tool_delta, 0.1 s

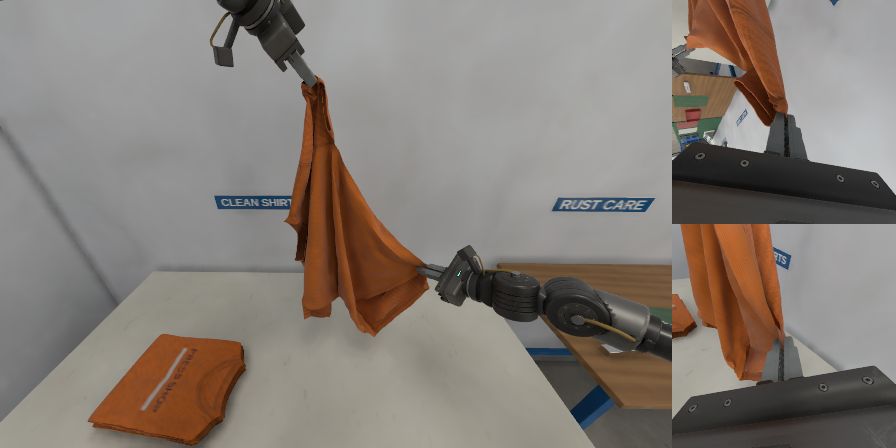R 232 419 484, -54 34 77, 64 -43 64, 3. L -53 -16 538, 46 62 64, -38 -51 77, 3. Base. Head 2 30. Camera 853, 0 50 87, 100 0 0

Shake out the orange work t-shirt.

R499471523502507508498 L500500500500500500501 B500500500 E500500
